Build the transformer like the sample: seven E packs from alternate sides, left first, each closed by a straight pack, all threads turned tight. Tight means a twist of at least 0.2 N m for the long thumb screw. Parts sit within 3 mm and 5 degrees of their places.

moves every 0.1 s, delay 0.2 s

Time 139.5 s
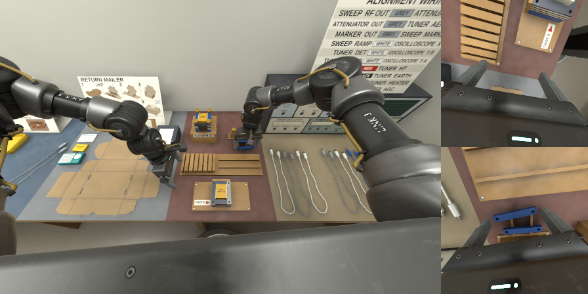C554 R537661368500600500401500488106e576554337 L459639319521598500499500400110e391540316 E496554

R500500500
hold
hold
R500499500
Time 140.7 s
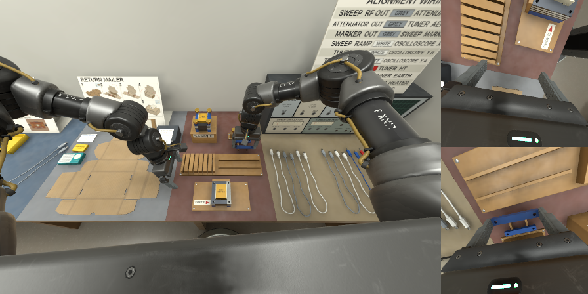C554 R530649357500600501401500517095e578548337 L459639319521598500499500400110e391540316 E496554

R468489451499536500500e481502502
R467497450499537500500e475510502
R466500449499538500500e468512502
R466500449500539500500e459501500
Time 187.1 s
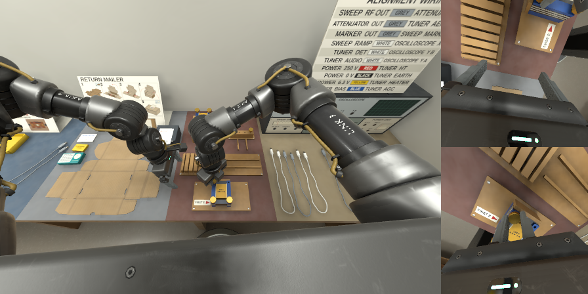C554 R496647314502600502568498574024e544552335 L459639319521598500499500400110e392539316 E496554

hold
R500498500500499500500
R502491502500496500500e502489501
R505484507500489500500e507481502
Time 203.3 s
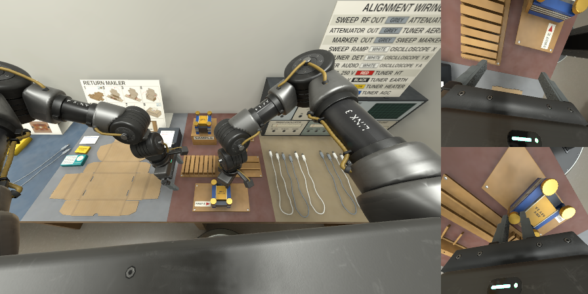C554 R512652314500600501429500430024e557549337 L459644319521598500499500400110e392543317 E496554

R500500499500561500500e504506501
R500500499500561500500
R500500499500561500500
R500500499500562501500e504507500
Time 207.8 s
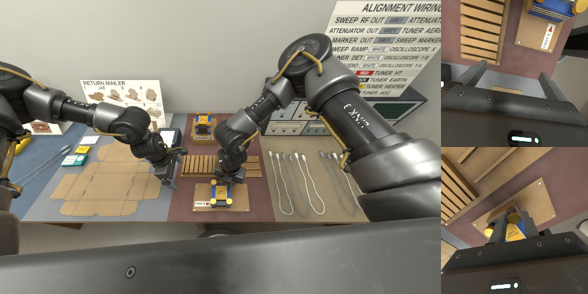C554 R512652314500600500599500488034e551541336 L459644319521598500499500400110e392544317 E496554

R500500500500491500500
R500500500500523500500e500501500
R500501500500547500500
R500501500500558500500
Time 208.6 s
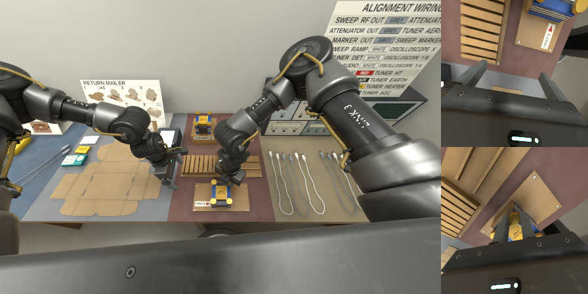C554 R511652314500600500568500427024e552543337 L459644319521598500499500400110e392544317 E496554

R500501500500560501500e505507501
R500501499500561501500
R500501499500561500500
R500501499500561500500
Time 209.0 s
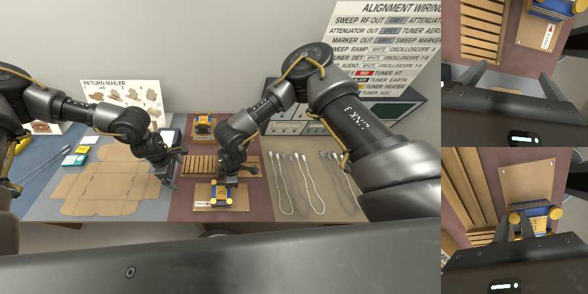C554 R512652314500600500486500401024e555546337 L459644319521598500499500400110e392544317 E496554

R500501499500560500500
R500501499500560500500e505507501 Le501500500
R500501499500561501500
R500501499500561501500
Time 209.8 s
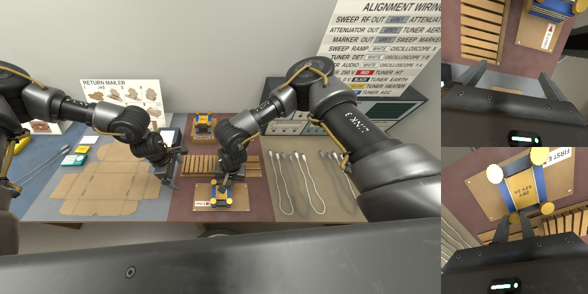C554 R512651314500600500406500535024e559553337 L459643319521598500499500400110e392543317 E496554

R500500499500560500500e502505500
R500501499500561501500
R500501499500561501500
R500500499500560501500e504506500
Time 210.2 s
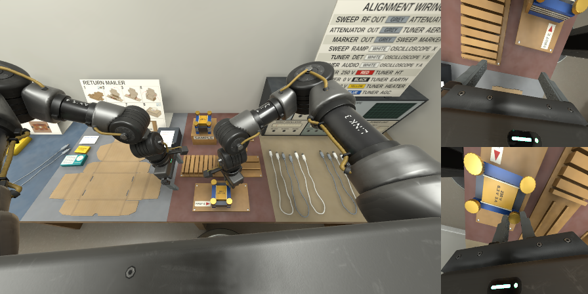C554 R512652314500600501469499595024e560556338 L459644319521598500499500400110e392543317 E496554

R500500499499561500500e498496500
R500500499499561500500e498496500
R500500499499557500510
R500500500500537500509
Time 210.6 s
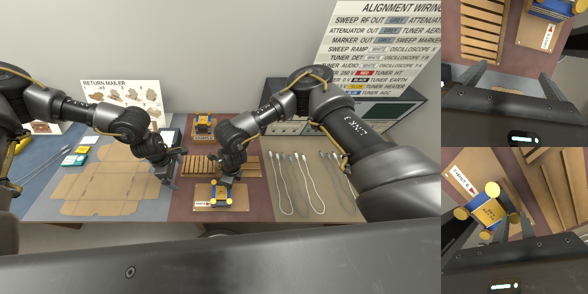C554 R512652314500600501554499584024e560556338 L459644319521598500499500400110e392544317 E496554

hold
R500500500500502501500
hold
hold
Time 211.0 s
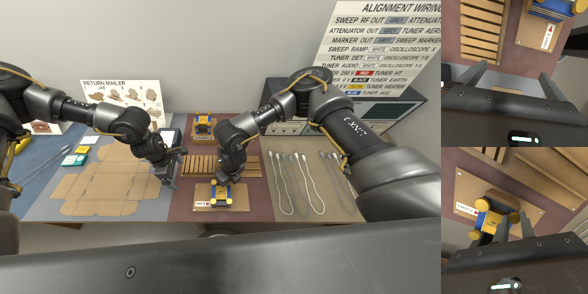C554 R512652314500600501578500562024e561558338 L459644319521598500499500400110e392544317 E496554

hold
hold
R500500499
hold
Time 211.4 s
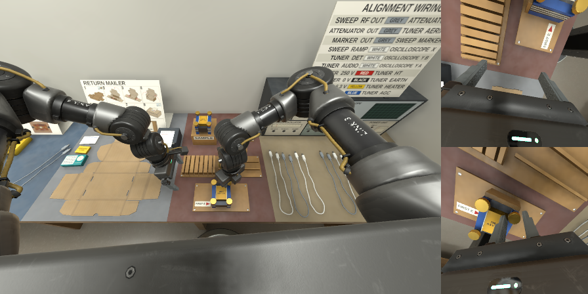C554 R512652314500600501578500563033e561558337 L459644319521598500499500400110e392544317 E496554

hold
hold
R500500500500476500500e496493500
R500500500500451499500
R500500500500439499500
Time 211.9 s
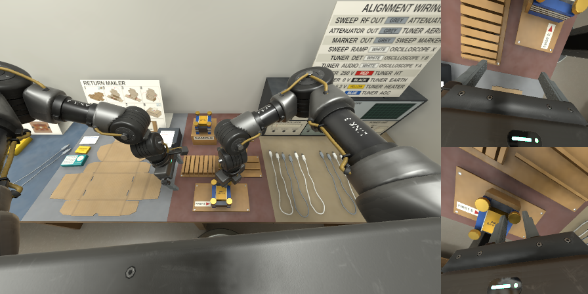C554 R512652314499600500576500565033e561557338 L459644319521598500499500400110e392544317 E496554

R500500500500439500500
R501500500500439500500e497491500
R501500500500439500500
R500499500500439500500
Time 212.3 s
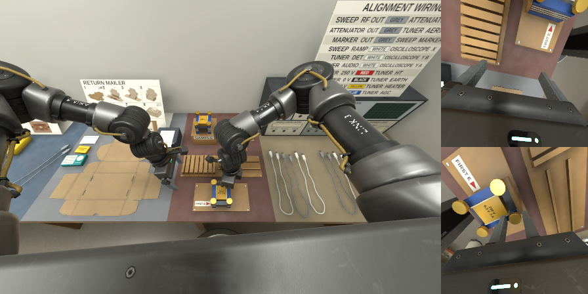C554 R512652314500600500499500600033e559553338 L459643319521598500499500400110e392543317 E496554

R499499500500439500500e495491500
R500500500501439500500
R500500500501439500500
R500500500500439500500e497492500
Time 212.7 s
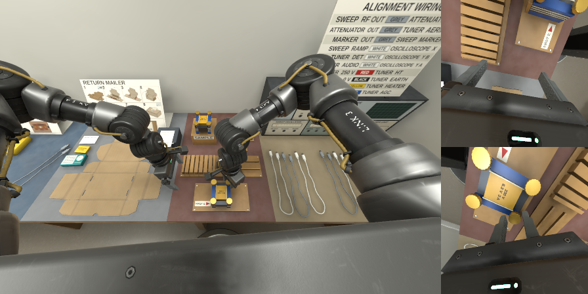C554 R511651314500600500422500562033e557549337 L459643319521598500499500400110e392543317 E496554

R500500500500439500500
R500500500500439500500
R500500499500440500500e494492499
R500500500500440500500
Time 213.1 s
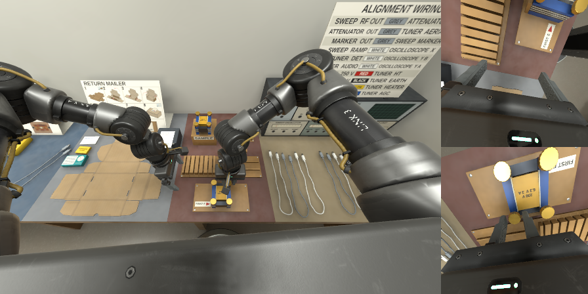C554 R512653314500600500403500477033e555548337 L459645319521598500499500400110e392544317 E496554

R500500500500439500500
R501500500500440500500
R500499500500439500500e493490498
R500500500500439500500
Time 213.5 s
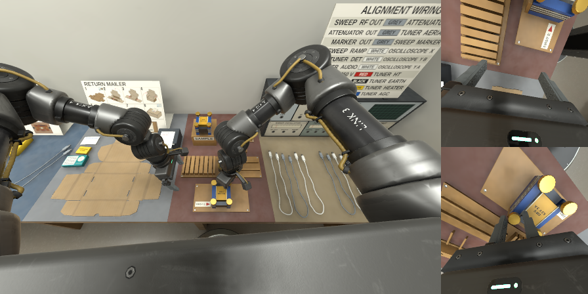C554 R512654314500600500456500410033e553545337 L459645319521598500499500400110e392545317 E496554

R500499500500439500500e501500500
R500499500500439500500
R501500500500439500500
R500500500500439500500
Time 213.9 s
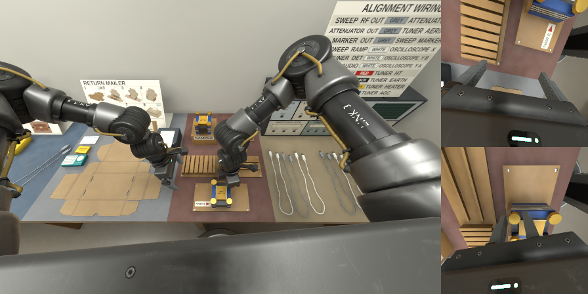C554 R512652314500600500542500409033e552542337 L459644319521598500499500400110e392544317 E496554

R500500499500440500500e504505501
R500500500500439500500
R500500500500443500480
R500500500500464500500
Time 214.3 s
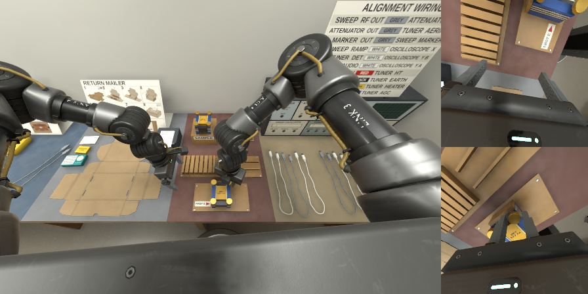C554 R512652314500600500597500476033e553542337 L459644319521598500499500400110e392543317 E496554

R500500500500491500500
R500500500500523500500
R500500500500547500500
R500500500500559500500e504507501
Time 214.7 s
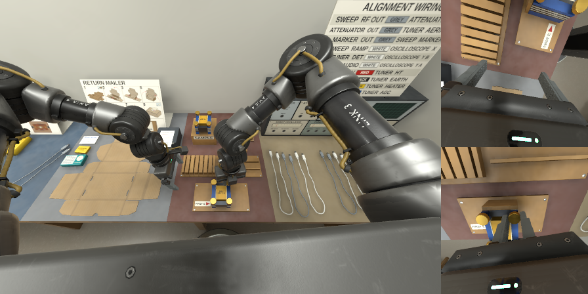C554 R512652314500600500599500513024e552542337 L459643319521598500499500400110e392543317 E496554

R500500500500561500500
R500500500500561500500
R501500500500561500500
R501500500500561500500e505506501 Le499500500
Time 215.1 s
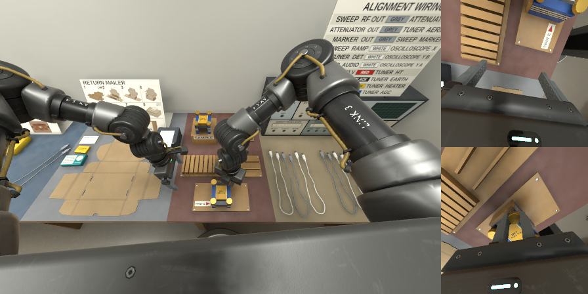C554 R512652314500600500576500435024e554545337 L459643319521598500499500400110e392543317 E496554

R501500500500561500500
R501500500500561500500
R501500499500561500500
R501500499500561500500e504506501
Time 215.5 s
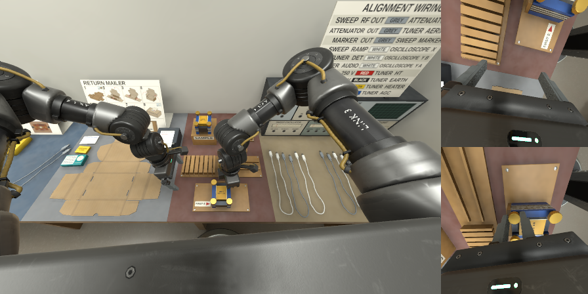C554 R512652314500600500497500400024e557550337 L459644319521598500499500400110e392544317 E496554

R501500499500561500500
R501500499500561500500
R501500499500561500500e503507500
R500500499500561500500
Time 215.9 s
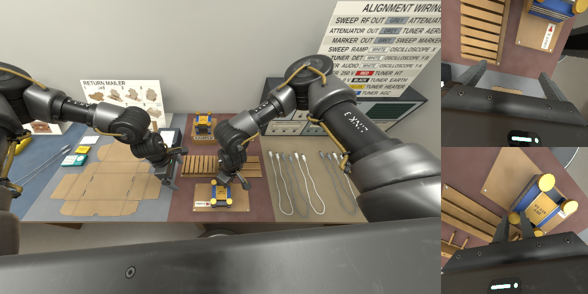C554 R512652314500600500420500440024e559553337 L459644319521598500499500400110e392544317 E496554

R500500499500560501500
R500500499500560501500
R500500499499561501500e502506499
R500500499499562501500
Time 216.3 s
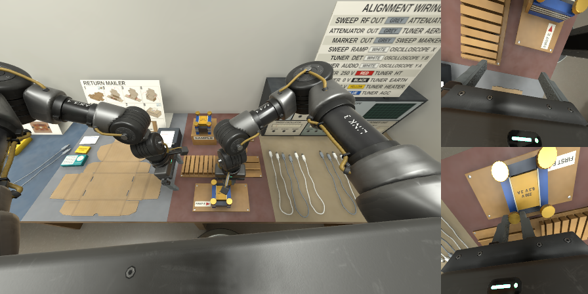C554 R512652314500600501403500524024e560556337 L459644319521598500499500400110e392544317 E496554

R500500499500561500500e501503500
R500500499500561500500e496494500
R500500499500561500500
R500500499500560501500
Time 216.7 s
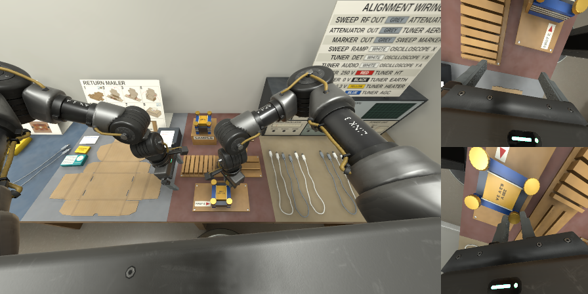C554 R512652314500600501459499591024e560556337 L459644319521598500499500400110e392544317 E496554

R500500499500561501500e504506500
R500500499499562501500
R500500500499557500510e501501500
R500500500500536500500
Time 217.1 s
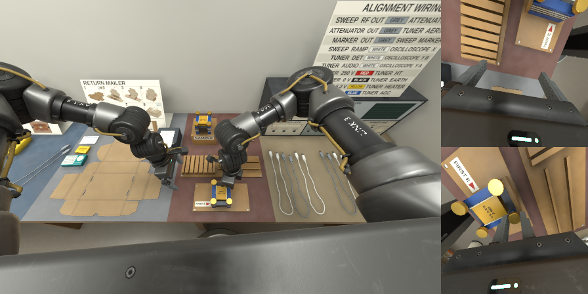C554 R512652314500600501545499589024e561558337 L459644319521598500499500400110e392544316 E496554

R500500500500514500500
hold
hold
hold
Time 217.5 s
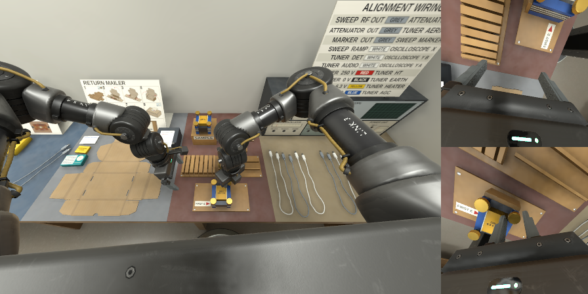C554 R512652314500600500579500562034e561558337 L459644319521598500499500400110e392544317 E496554

hold
hold
R500500500500476500500
R500500500500453500500e496492500
R500499499500443500500
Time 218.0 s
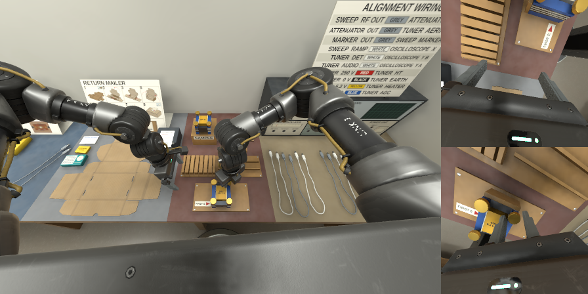C554 R512652314500600500577500564034e561558337 L459644319521598500499500400110e392544317 E496554

R500499500500443500500
R500500499500442500500
R500500500500442500500e496492500
R500500500500442500500
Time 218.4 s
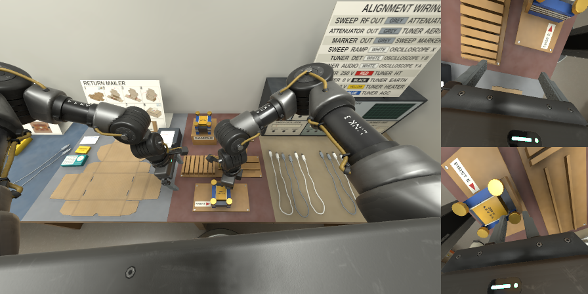C554 R512653314500600500504500600034e560555338 L459644319521598500499500400110e392544317 E496554

R500499500501443500500
R500500500501442500500e495492500 Le500500500
R500500500500442500500
R500500500500442500500
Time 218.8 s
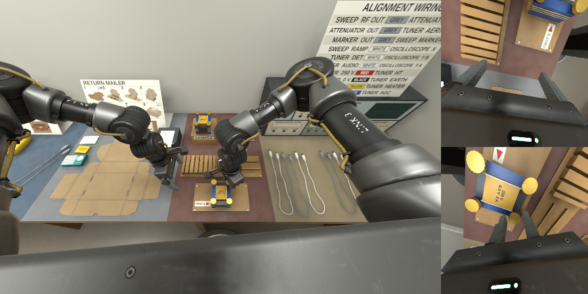C554 R512652314500600500428500570034e558551337 L459644319521598500499500400110e392544317 E496554

R500500500500443500500e494493499
R500500500500442500500
R500499500500442500500
R500499500500443500500e495492499
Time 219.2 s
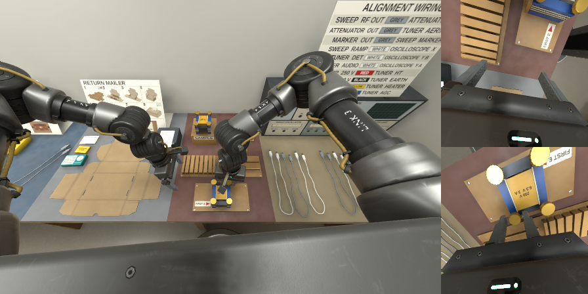C554 R511652314500600500400500492034e556548337 L459643319521598500499500400110e392543316 E496554

R500500500500447500479
R500500500500466500500
R500500500
hold
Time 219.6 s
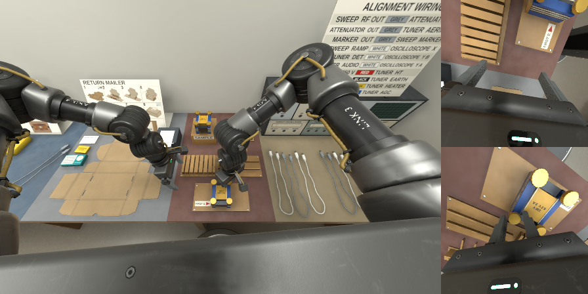C554 R512652314500600500435500424030e554545337 L459643319521598500499500400110e392543317 E496554

hold
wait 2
R500500500500522500500
R500500500500545500500e502504500
R500500500500555501500
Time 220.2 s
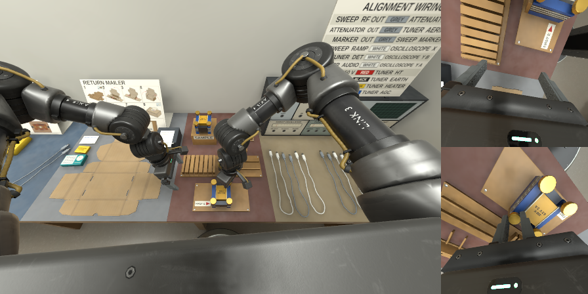C554 R512652314500600500436500423024e555546337 L459643319521598500499500400110e392543317 E496554

R500500500500555500500
R500500500500556500500
R500500500500557500500e502506501
R500500499500556500500
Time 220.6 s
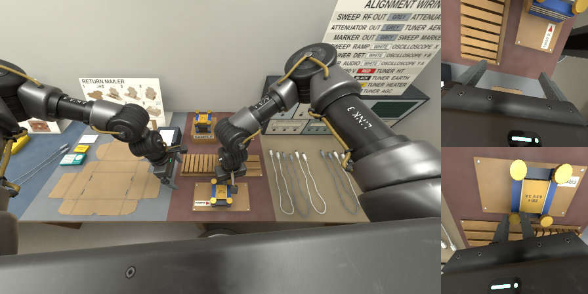C554 R512650314500600500400500491024e557547337 L459642319521598500499500400110e392542316 E496554

R500500499500556500500
R500500499500557500500
R501500500500557500500e503506500
R501500500500556500500
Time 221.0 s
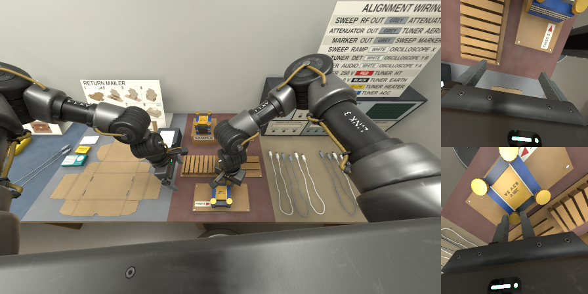C554 R511652314500600500426500567024e558552338 L459644319521598500499500400110e392544317 E496554

R501500500500556500500
R500500499500557500500e505507501
R500500499500553501500
R500501499500533500500
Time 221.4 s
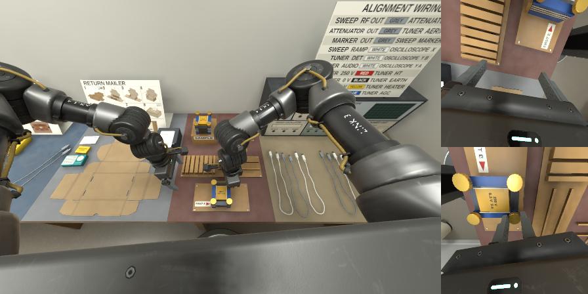C554 R512652314500600501498499600024e559555338 L459644319521598500499500400110e392544317 E496554

R500501499499513500500
hold
hold
R500500500500500500510
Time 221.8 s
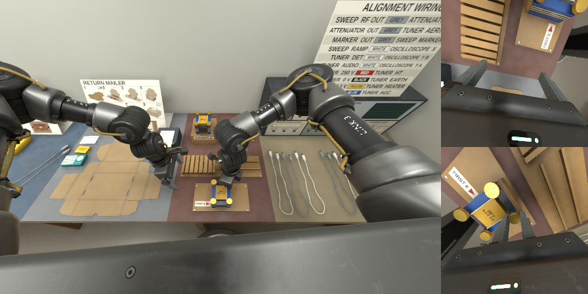C554 R512652314500600500537500593024e560556338 L459644319521598500499500400110e392544317 E496554

hold
hold
hold
R500497499500489500500
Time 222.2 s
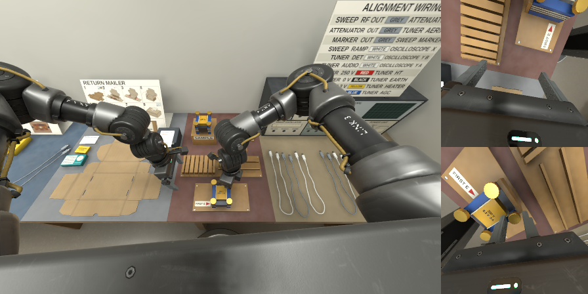C554 R512652314500600500537500593034e560556338 L459644319521598500499500400110e392544317 E496554

R500491499500468500500e499486501
R499487499500451500500e496481500 Le500499500
R498488499500443500500e495482500
R498491497500440500500e493485499
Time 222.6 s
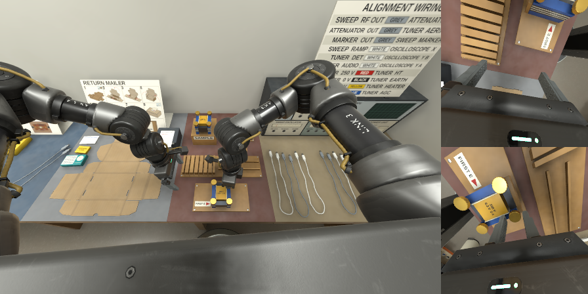C554 R511649314500600500497500600034e559552338 L459644319521598500499500400110e392544317 E496554

R497494496500440500500
R496496494500440500500
R493498491500440500500
R490499488501439500500
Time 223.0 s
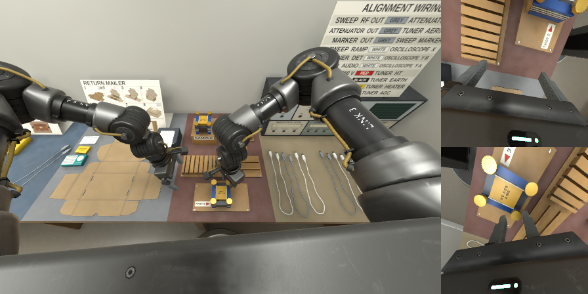C554 R510647312500600500422500562034e556547337 L459644319521598500499500400110e392544317 E496554

R486500483501440500500e475494496
R484500480500440500500
R483499480500440500500
R484500480500440500500
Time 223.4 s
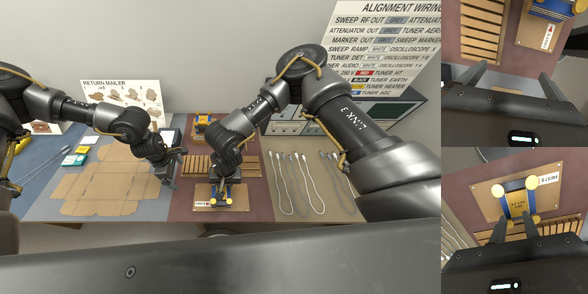C554 R505646305500600500402500478034e547545336 L459644319521598500499500400110e392544317 E496554

R485500481500440500500e472497491
R487501483500440500500e474494491
R490501487500440500500
R493501491500440500500
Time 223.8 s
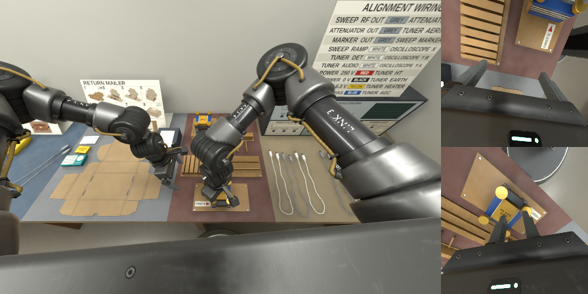C554 R498646297500600500456500410034e535543332 L459644319521598500499500400110e392543317 E496554

R495502494500440500500e496510499
R497504496500440500500
R498506498500439500500
R499506499500439500500e501511501
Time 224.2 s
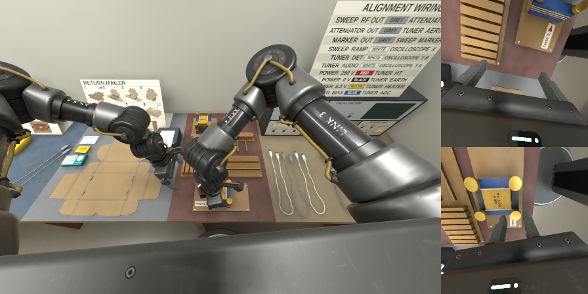C554 R496647294500600500541500409034e532545331 L459643319521598500499500400110e392543317 E496554

R499507499500440500500e503514502
R500508499500440500500
R501507500500440500500
R500504500500443500500
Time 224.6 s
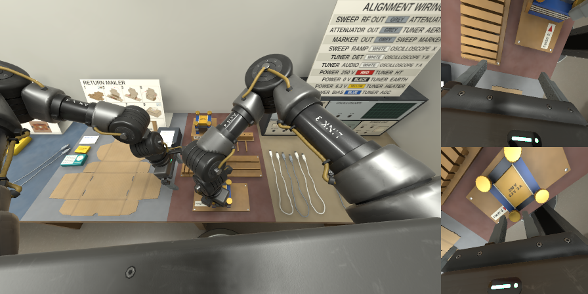C554 R496650294500600500597500475034e531549331 L459643319521598500499500400110e392543317 E496554

R499502500500446500500
R500500500500460500479
R500500500500481500500
R501500500500508500500
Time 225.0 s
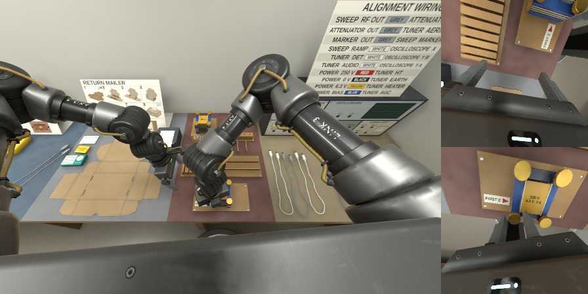C554 R495651294500600500588500547034e530548331 L459643319521598500499500400110e392543317 E496554

R500500499500537500500
R500500499500555500500e502506502
R500500499500561500500
R500500499500562500500
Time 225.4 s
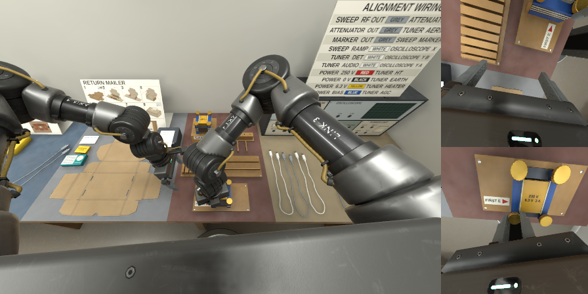C554 R495652294500600500600500508024e531550331 L459644319521598500499500400110e392543316 E496554

R500500499500562501500
R500500499500561501500e504505502
R500500499500561501500
R500500500500561500500
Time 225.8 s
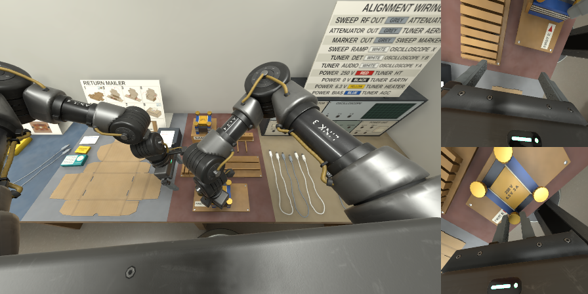C554 R496652294500600500568500427024e532553331 L459644319521598500499500400110e392543317 E496554

R500500500500561500500
R500500500500561501500
R500500500500561501500
R500500500500560500500
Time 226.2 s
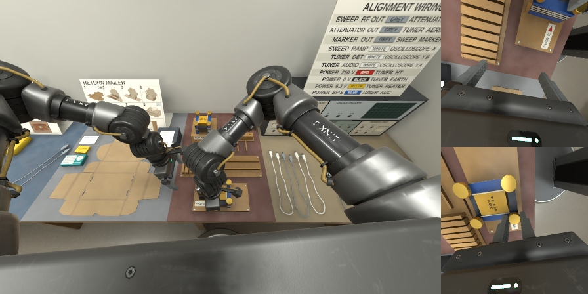C554 R496651294500600500486500401024e534556332 L459643319521598500499500400110e392543317 E496554

R500500500500561500500e501504500
R500500500500561500500e496492499
R500500500500561500500
R500500500500561500500e500501500
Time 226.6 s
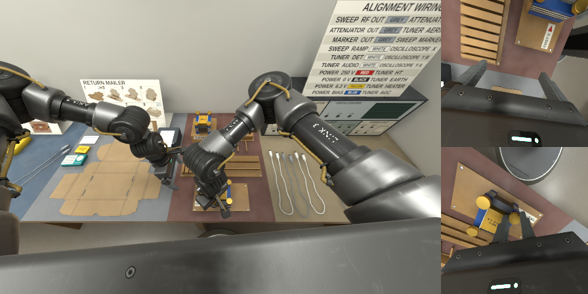C554 R495652294500600500414500448024e534557332 L459644319521598500499500400110e392543317 E496554

R500500500500561500500
R500500500500561501500e501502500
R500500500500561501500e498492500
R500500500500561500500
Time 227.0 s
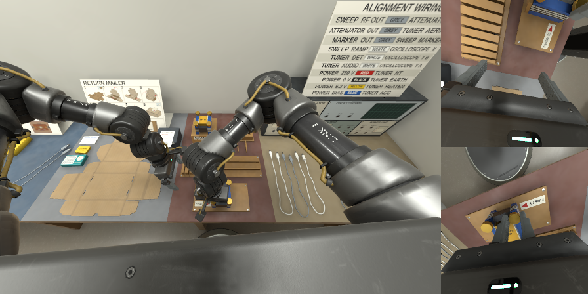C554 R495652294500600500406500534024e535558332 L459644319521598500499500400110e392543317 E496554

R500500500500561500500
R500500500500560500500
R501500500500560501500e503503501
R501500500500561501500e498491500
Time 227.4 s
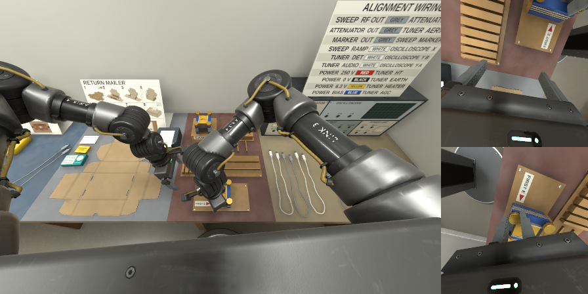C554 R495652294500600501468500595024e535558332 L459643319521598500499500400110e392543317 E496554

R501500500500561500500
R501500500499548500510
R501500500499524500500
hold
